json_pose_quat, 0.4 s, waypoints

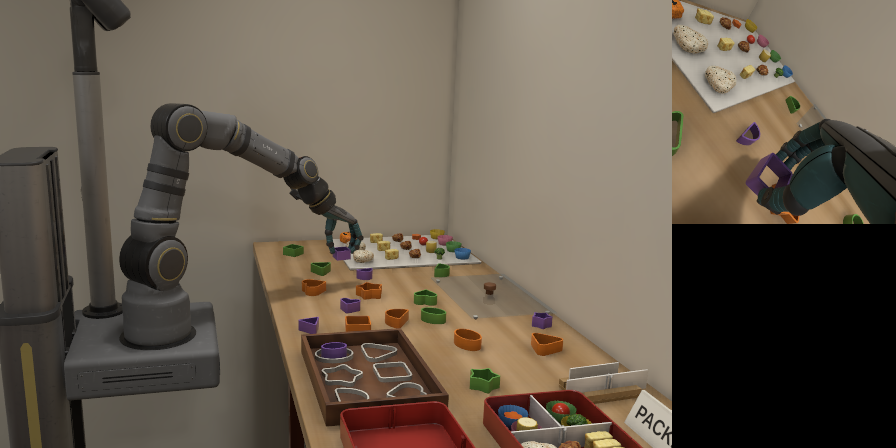R 481 196 96, 0 1 -100, 99 13 0, 32, tips 13 17 105, 18 61 105, 3 61 106. Base. Camera 128 -1362 547, 21 95 -24, 98 -21 1
{"arm": {"position": [0.481, 0.196, 0.096], "rotation": [0.003, -0.661, -0.751, -0.002], "gripper": 0.032, "thumb": [0.013, 0.017, 0.105], "index": [0.018, 0.061, 0.105], "middle": [0.003, 0.061, 0.106]}, "base": [0.000, 0.000, 0.000]}

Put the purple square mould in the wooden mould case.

{"arm": {"position": [0.519, 0.057, 0.095], "rotation": [0.000, -0.819, -0.574, -0.001], "gripper": 0.017, "thumb": [0.013, 0.024, 0.104], "index": [0.018, 0.057, 0.105], "middle": [0.004, 0.059, 0.105]}}
